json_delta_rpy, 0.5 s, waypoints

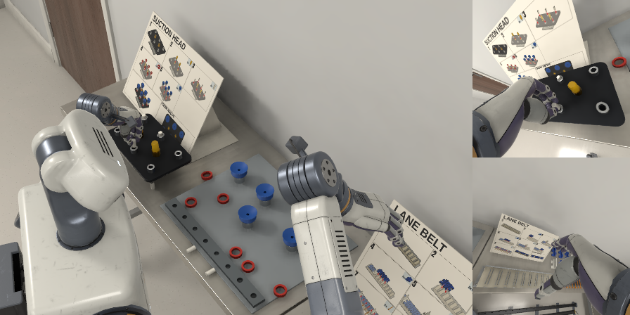R 500 -118 519, 0 0 -100, 100 0 0, 96, tips 15 -12 123, 21 106 124, 4 106 125, -13 107 122, -28 104 102. L 196 704 105, 0 0 -100, -70 -71 0, 1, tips 15 -38 124, 24 -58 126, 6 -51 123, -10 -43 56, -21 -42 51. Base. Camera 122 -775 1445, 18 69 -70, 96 -28 -3

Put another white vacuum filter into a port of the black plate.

{"right": {"position": {"x": 0.3, "y": 0.3, "z": -0.3}, "thumb": {"thumb_x": -0.1, "thumb_y": 0.0, "thumb_z": 0.0}}, "left": {"position": {"x": -4.1, "y": 3.7, "z": -6.6}, "rotation": {"roll": -0.2, "pitch": -6.0, "yaw": 0.0}, "grip": 0.00, "thumb": {"thumb_x": 2.9, "thumb_y": -8.8, "thumb_z": -3.1}, "index": {"index_x": -2.1, "index_y": 7.7, "index_z": -3.0}, "middle": {"middle_x": -0.1, "middle_y": 0.8, "middle_z": -0.4}, "ring": {"ring_x": -0.2, "ring_y": 0.1, "ring_z": 0.0}, "little": {"little_x": 0.3, "little_y": 0.4, "little_z": 0.7}}, "base": {"forward": -0.1, "left": 0.3, "turn_left": 0.0}}
